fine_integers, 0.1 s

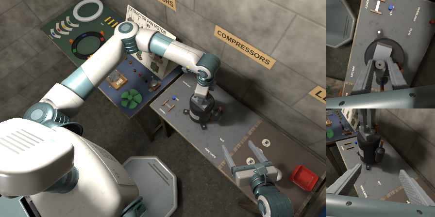R 507 -266 286, 47 64 -61, 80 -59 0, 96. L 591 -10 248, 0 0 -100, 91 42 0, 33. Base. Camera 236 -220 1068, 22 34 -91, 70 -70 -10
50731,-26594,28579,-22375,-11288,-11029,9629,59124,-962,24811,-16937,-26456,-65,3346,0,0,0

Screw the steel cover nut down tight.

50680,-26583,28619,-22404,-11273,-11038,9629,59057,-958,24810,-15521,-27292,-71,3346,7,3,3
